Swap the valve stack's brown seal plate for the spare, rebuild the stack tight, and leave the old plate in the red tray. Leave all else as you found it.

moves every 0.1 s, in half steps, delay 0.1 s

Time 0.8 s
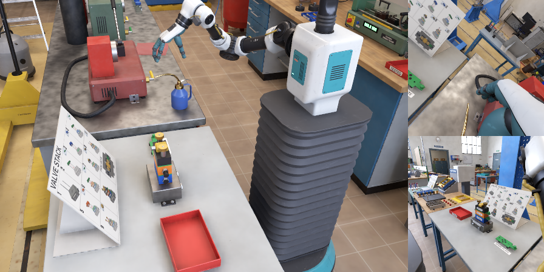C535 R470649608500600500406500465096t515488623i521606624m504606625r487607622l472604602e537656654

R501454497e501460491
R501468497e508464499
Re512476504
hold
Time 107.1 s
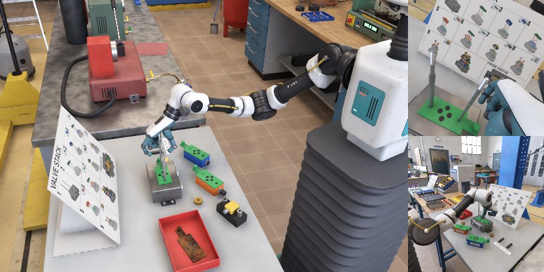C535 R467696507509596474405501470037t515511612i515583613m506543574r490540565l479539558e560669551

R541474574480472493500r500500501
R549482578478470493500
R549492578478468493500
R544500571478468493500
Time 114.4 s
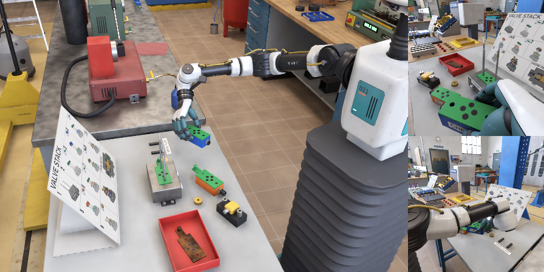C535 R495693532546578457441491420039t516520624i522575625m504573625r488572621l473571609e564643578

R460424455500506500500
R452408448500508500500
R449404444502510499500
R449402444502510499500
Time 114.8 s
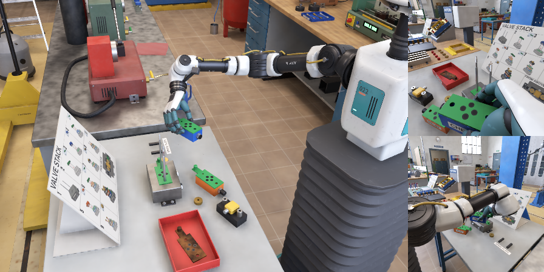C535 R486679523544578456437492423039t516520624i522575625m504573625r488572621l473571609e558644574

R448406443502512499500
R452420441500518500500
R460440440500526500500
R472464442500532500500t506552474l499498500
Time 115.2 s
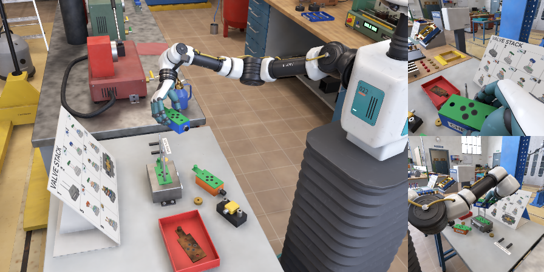C535 R477665512540578452429493430039t516520624i522575625m504573625r488572621l473571609e551646565

R479478446500538500500
R483488449500540500500
R485492448498540501500
R488494451498538501500
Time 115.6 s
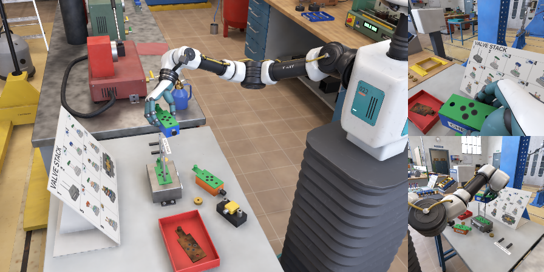C535 R472662502527578444414493450039t516520624i522575625m504573625r488572621l472570609e553650565

R490496457498534501500
R492504467500524500500
R496514478500514500500m501483495l501499500
R500514489
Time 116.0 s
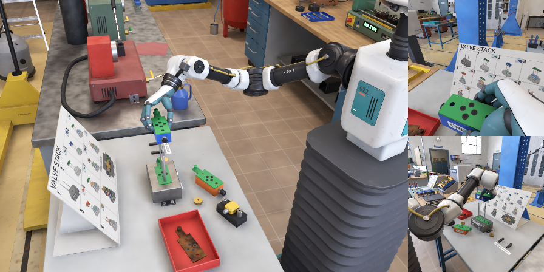C535 R469664495517578440407493465039t516520624i522575625m504573625r488572621l472570609e555656561

hold
hold
Rm500483494l500497500
hold
R502498499
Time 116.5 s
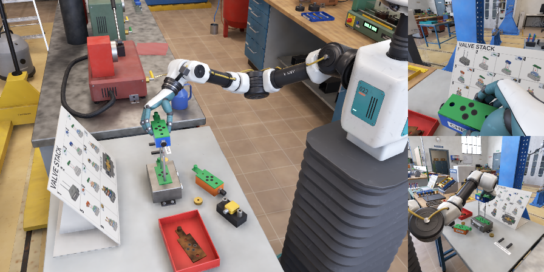C535 R469665495516578440406493466039t516520624i522575625m505573625r488572621l472570609e555657561

R503504501l501499500
R503510501498498501500
R504512500
R504508500t505552474l500497499
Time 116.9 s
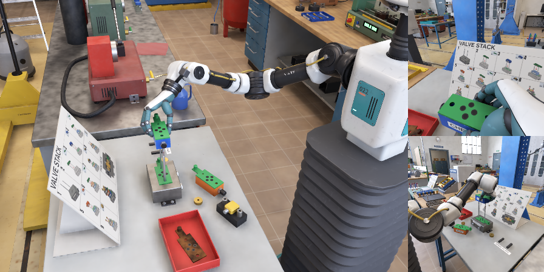C535 R469668495517578439407493465039t516520624i522575625m505573625r488572621l473570610e556658561

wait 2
Rl501499500
hold
R502496499
R502518499
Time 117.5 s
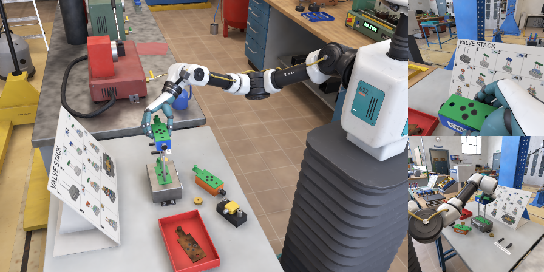C535 R469669495517578439407493465039t516520624i522575625m505573625r488572621l473570609e556658561

R502536499
R504534500
hold
hold
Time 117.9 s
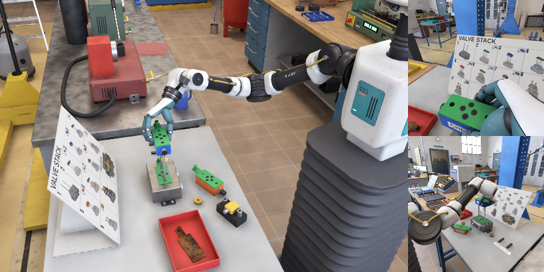C535 R469675495517578439407493465039t516520624i522575625m505573625r488572621l473570609e558660560

hold
R504494499
R502496499
R504500499
R504502500
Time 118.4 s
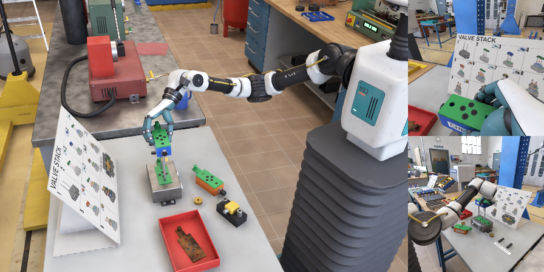C535 R469675495517578439407493465039t516520624i522575625m505573625r488572621l473570609e558660560

R504504500
R504504499
R504506499
R504504499
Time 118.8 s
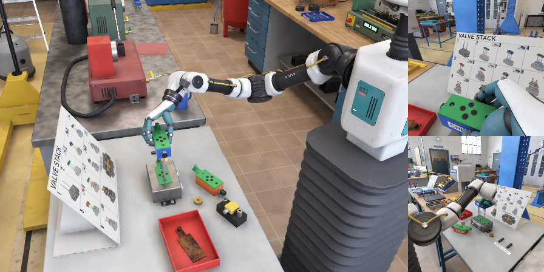C535 R469677495517578439407493465039t516520624i522575625m505573625r488572621l473570609e558661560

hold
hold
hold
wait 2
R502504499
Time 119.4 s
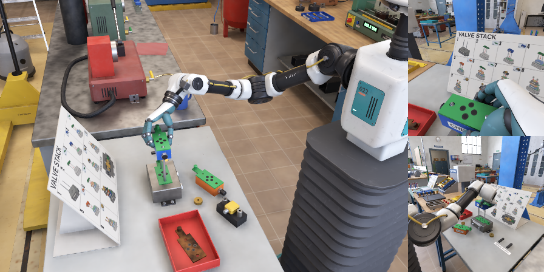C535 R469678495517578439407493465039t516520624i522575625m505573625r488572621l473570609e559661560

R502516499
R502532499
R502540499
R502540499
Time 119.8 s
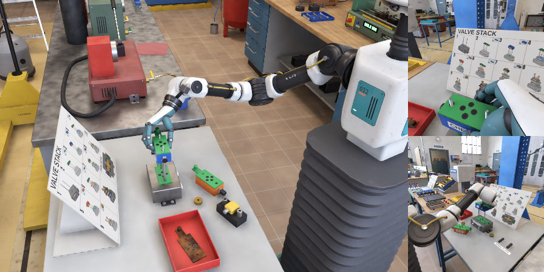C535 R469684495517578439407493465039t516520624i522575625m505573625r488572621l473570609e559664558

R504530499
R504514499
hold
hold
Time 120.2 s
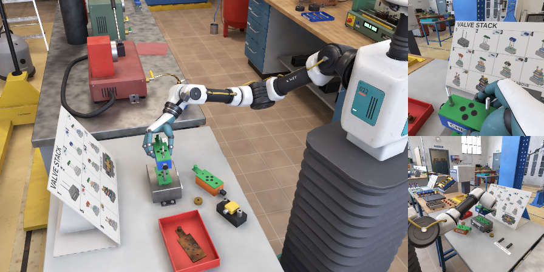C535 R469689495517578439407493465039t516520624i522575625m505573625r488572621l473570609e560666557

hold
R502508499
R502524499
R502542499
R504550499
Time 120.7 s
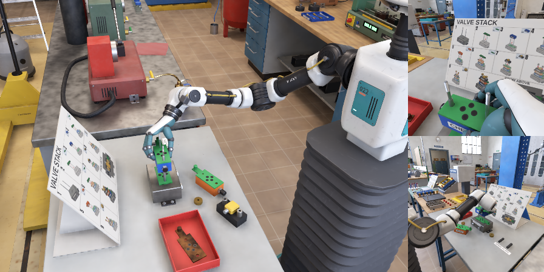C535 R469694495517578439407493465039t516520624i522575625m505573625r488572621l473570609e561667555

R503548501
R504540499
R502528499
R504520499
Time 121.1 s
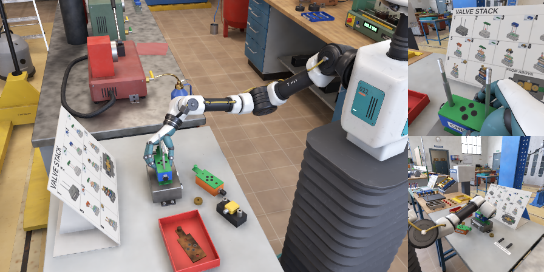C535 R469703495517578439407493465039t516520624i522575625m505573625r488572621l473570609e562670552

R502508499i498470490r501494499l499498500
hold
hold
R502498499t503542484i499477494m500487496r500496499
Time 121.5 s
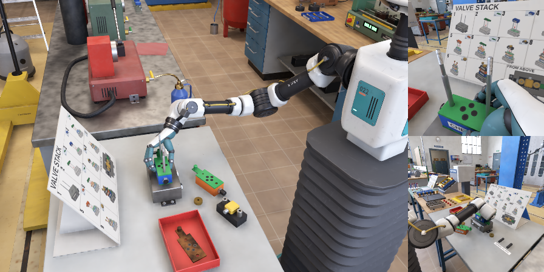C535 R469705495517578439407492465039t516520624i521575625m504573625r488572621l472570609e562671551

Rt500515497i500492499m500495499r500499500l501500500
Rt500499500i500501500m500501500r500501500l500501500
R504498499500500500500t500497500i500503500m500503500r500503500l500504500
Rt500496499i500505500m500505500r500505500l500506500
Rt500483499i500517500m500517500r500516500l500518500
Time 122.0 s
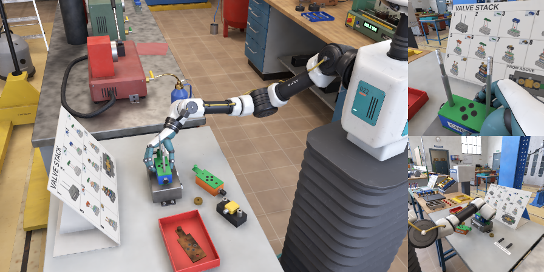C535 R469705495517578439407492465046t516516624i521578625m504576625r488575622l472573609e562671551

Rt499485499i500516500m500515500r500513500l501514500
R502496499t499491500i500508500m500508500
Rt499500501i500497500l500503499
Rt500503501m500497500r499501500
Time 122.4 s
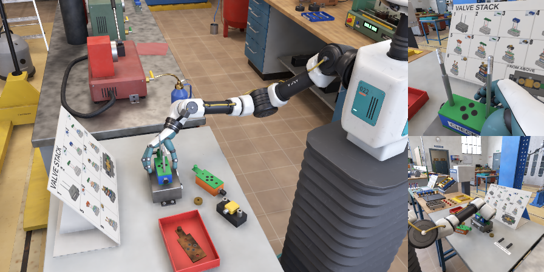C535 R469705495517578439407492465071t515503624i521591625m504589626r488587622l473588609e562671551

R503494501
R500482511t500502500m500499500l500501500
R496466523
R492450535
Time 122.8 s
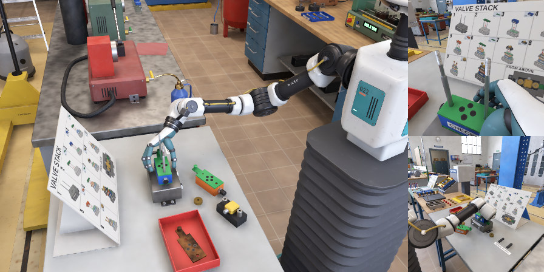C535 R469702497517578439407492465066t515506625i521587626m504587625r487588622l472590609e562669553

R493440543
R498436552500498500500
R509440557504494499500
R529456560508482499500
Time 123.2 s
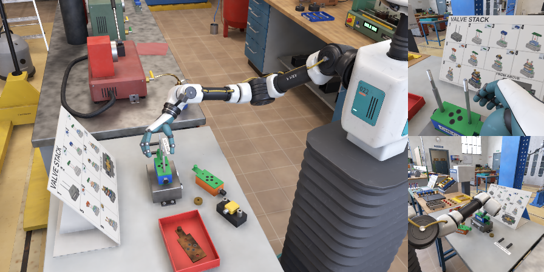C535 R468692506517578440407493464066t515506625i521587626m504587625r487588622l473590609e560661563

R551474556515472499500
R568492545516466498500
R577506528515464499500
R583526499504464500500
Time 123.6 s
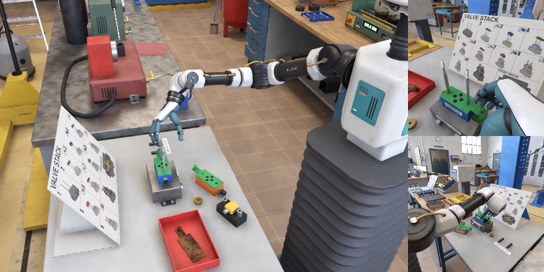C535 R479690515529583452416497446066t515506625i521587626m504587625r487588622l473590609e563650573

R585542470494466502500
R583554449487468501500
R578554445485470501500
R563542452487476501500
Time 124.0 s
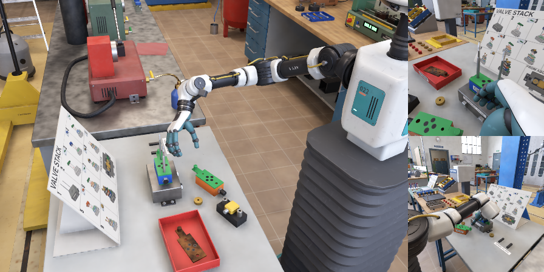C535 R494699508538581454429493430066t515506625i521587626m504587625r487588622l473590609e567653575

R546530463492482501500
R525514480
hold
hold
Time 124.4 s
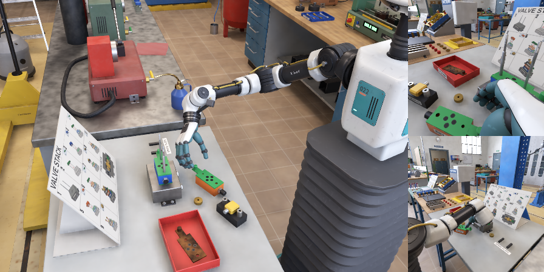C535 R500704504541579454435490425066t515506625i521587626m504587625r487588622l473590609e569657573

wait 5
R506508493
R514520486
R524540474500502500500
R532550466
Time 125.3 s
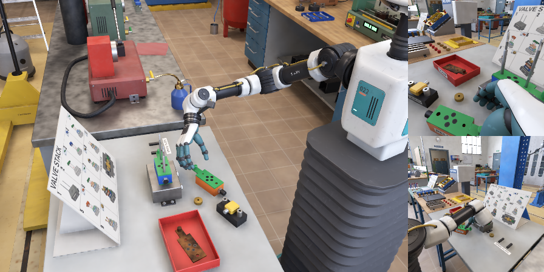C535 R502706503541579454435490425066t515506625i521587626m504587625r487588622l473590609e571660572

R534554466
R531550469
R522540474
R516530481
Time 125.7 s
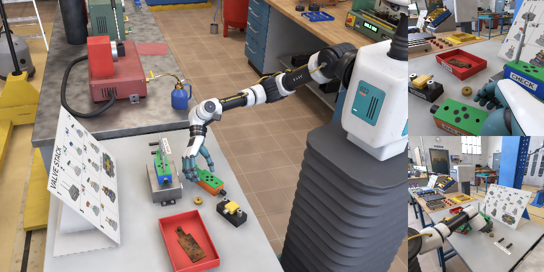C535 R507716497541579454434490425066t515506625i521587626m504587625r487588622l473590609e576668567

R510516488
hold
hold
hold
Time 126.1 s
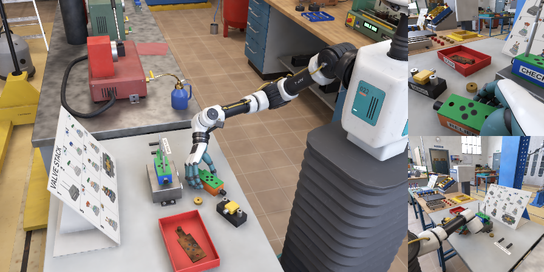C535 R509720495540579454434490425066t515506625i521587626m504587625r487588622l473590609e577670566

Rt500504500i500496500m500495500r500495500l500495500
hold
Ri500496500m500495500r500495500l500495500
Rt500504500i500495500m500495500r500495500l500495500
Ri500495500m500495500r500495500l500495500
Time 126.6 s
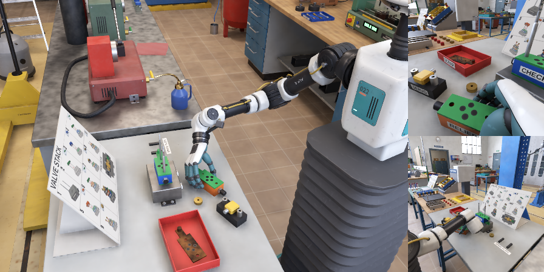C535 R509720495540579454434490425058t515510625i521583626m504582626r487584622l473584609e577670566

Rt500504500i500495500m500495500r500495500l500495500
Rt500504500i500495500m500495500r500495500l500495500
Rt500504500i500495500m500494500r500495500l500495500
Rt500504500i500495500m500494500r500495500l500495500
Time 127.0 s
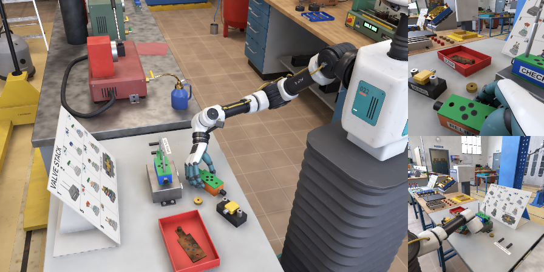C535 R509719495540579454434490425047t515514625i521577626m504576626r488579622l473578609e577670566

Rt500504500i500498500m500494500r500495500l499495500
Rt500509499i500495499m500497499r500492500l499496500
Rt502530492i499484496m500492497
Rt505548481i499474492m500487495r499495500
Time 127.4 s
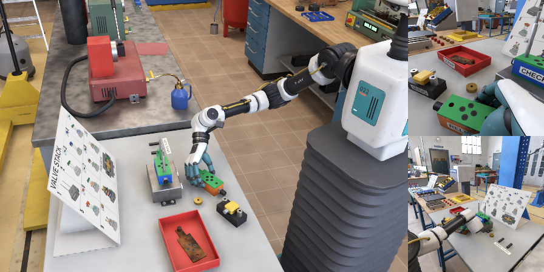C535 R509719495540579454435490425042t515516625i521575625m504573626r488573622l472572609e577670566

Rt506553475i499471490m500484494r499498500
Rt507552475i500468489m501481493r500493498l500498500
Ri500467489m501480493l500496500
R502496499
R502482499499500498500l501497500
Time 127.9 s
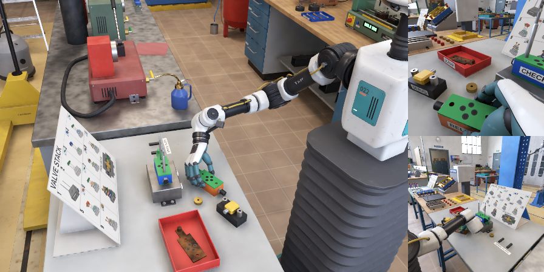C535 R509719495540579454435490425039t516519624i522574625m505573626r488572621l472570609e577670566

R502466499499498496500
R501448497t505552474l501497500
R501436497497498499500
R500418500497498499500
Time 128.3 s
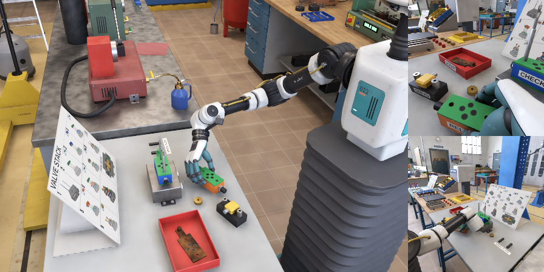C535 R509714495542578454435490425039t516519625i522574625m504572626r488571621l472569609e575666570

R500406500
R500412500
R503432497
R503458497
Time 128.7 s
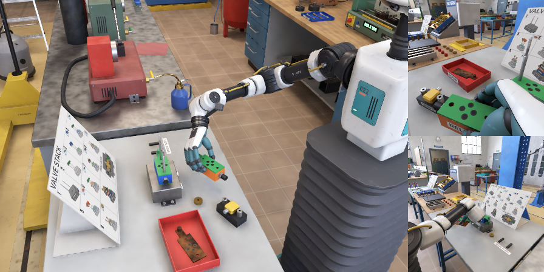C535 R509699495542578454436490424039t516519624i522574625m504572625r488571621l472568609e571654577

hold
R502492499
hold
hold
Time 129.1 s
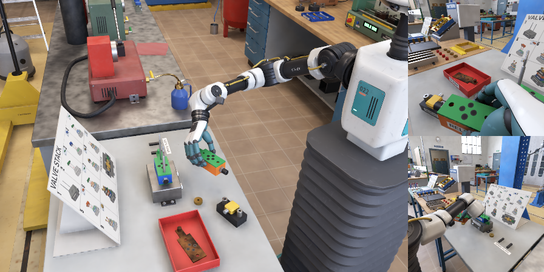C535 R509696495543578454436490424039t516519624i522574625m504572625r488571621l472568609e571652578

R493478498500502500500
R484460497
R473430495502506499500
R464412495502508499500
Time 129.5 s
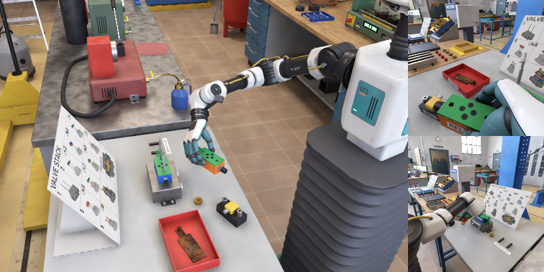C535 R507692495542578453435490425039t516519624i522574625m504572625r488571621l472568609e569650578

R457394495502510499500t504553474r500495499l502497499
R453390494500510500500
R447394495501512502500
R439406497501516502500l501498500
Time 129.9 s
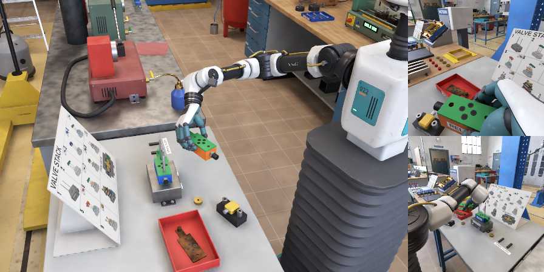C535 R498674494539578452430491429039t516519625i522574625m504572625r488571621l473568609e563644577

R434434500500524500500
R428460502500534500500
R426482502500538500500
R424488503500540500500
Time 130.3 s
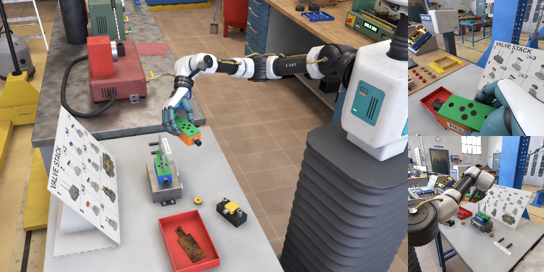C535 R485663494530579446419491442039t515519624i522574625m504572625r488571621l472569609e558649571

R429492504500538500500
R437496503500536500500
R456508502500524500500
R474516499501514502500
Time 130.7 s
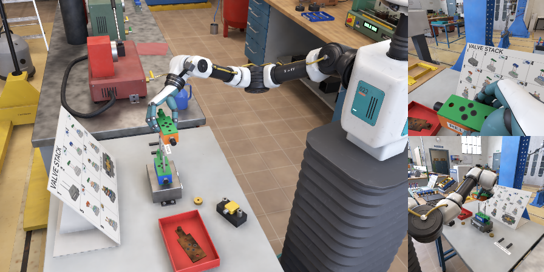C535 R471663495518578440408492462039t515519624i522574625m504572625r488571621l472569609e555655562

R491514499
hold
hold
hold
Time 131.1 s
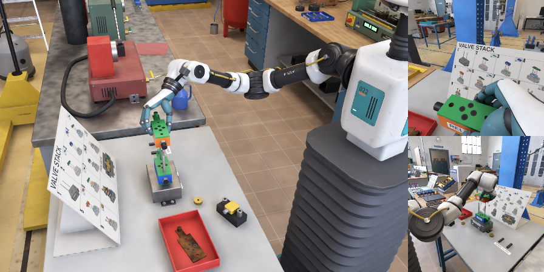C535 R468666495515579440407491465039t515519624i522574625m504572625r488571621l472569609e555657561

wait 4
R504492500
hold
hold
R504494499
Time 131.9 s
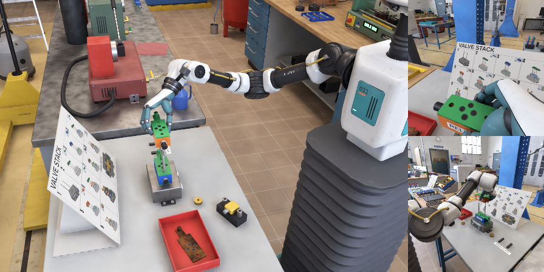C535 R469666495515579440407491465039t515519624i522574625m504572625r488571621l472569609e556657561

hold
R504496499497500499500
R504502500
R504506500497500497500
R504508500
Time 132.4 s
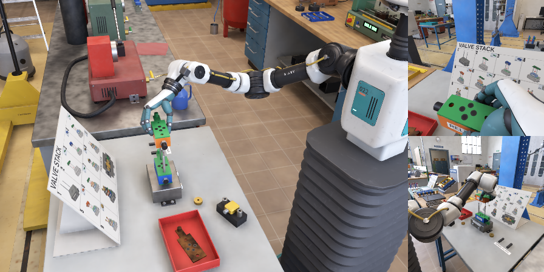C535 R469667495515578439406492466039t515519624i522574625m504572625r488571621l472569609e556657561

R504506499
R504504499
R504502499
hold
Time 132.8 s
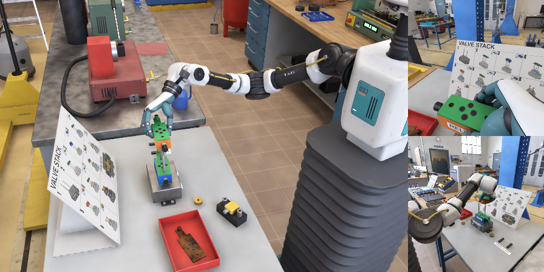C535 R469669495516578439406492466039t515519624i522574625m504572625r488571621l472569609e556658561

hold
hold
R504516499
R504536499500502500500
R504536499
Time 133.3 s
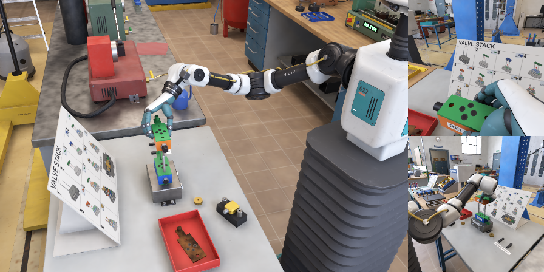C535 R469671495516578439406492466039t515519624i522574625m504572625r488571621l472569609e557659561

R504514499
hold
hold
hold
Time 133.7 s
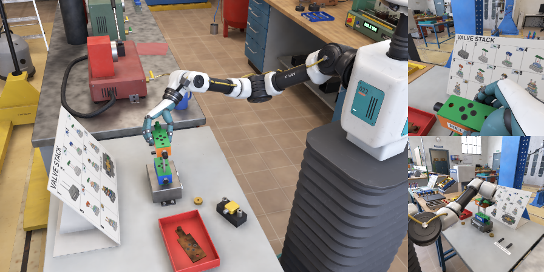C535 R469675495516578439406492466039t515519624i522574625m504572625r488571621l472569609e558661560

R504496499
R504500499
R504504499
R504506499
R504508499
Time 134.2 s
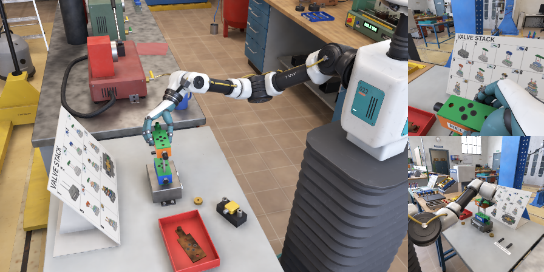C535 R469677495515578439406492466039t515519624i522574625m504572625r488571621l472569609e558661560

R504506499
R504502499
hold
hold
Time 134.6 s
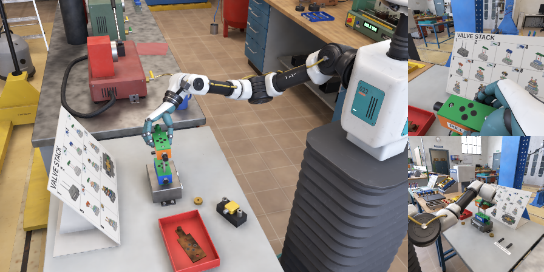C535 R469678495515578439406492466039t515519624i522574625m504572625r488571621l472569609e559662560

R504506499
R504516499
R504534499
R504542499
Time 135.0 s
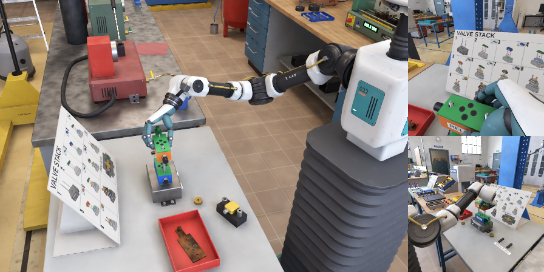C535 R469682495515578439406492466039t515519624i522574625m504572625r488571621l472569609e559663559

R504540499
R504530499
R504512499
R504502499
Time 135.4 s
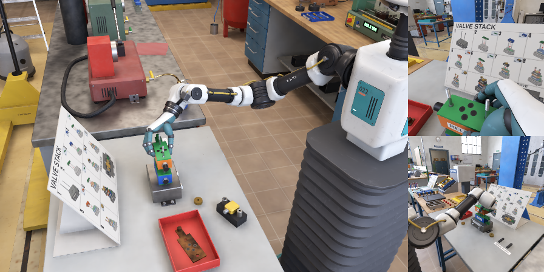C535 R469689495516578439406492466039t515519624i522574625m504572625r488571621l472569609e561666557

hold
hold
R504506499
R504518499
R504526499
